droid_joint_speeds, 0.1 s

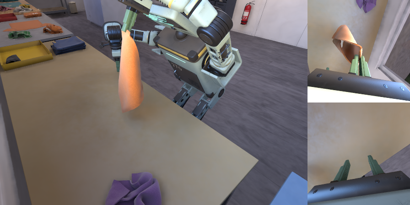R joints 134 45 -78 112 103 -104 -84, 469 -200 134, 1 0 -100, -45 -89 -1, 54. L joints 171 17 -86 62 -78 106 137, 563 123 445, 46 0 -89, 89 0 46, 6. Torso joints 278. Base. Camera 884 720 626, -47 -63 -61, -80 60 0

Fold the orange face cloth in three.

[0.00, 0.00, 0.00, 0.00, 0.00, 0.00, 0.00, 0.51, 0.00, 0.00, 0.00, 0.00, 0.00, 0.00, 0.00, 0.96, 0.000, 0.000, 0.000, 0.00]
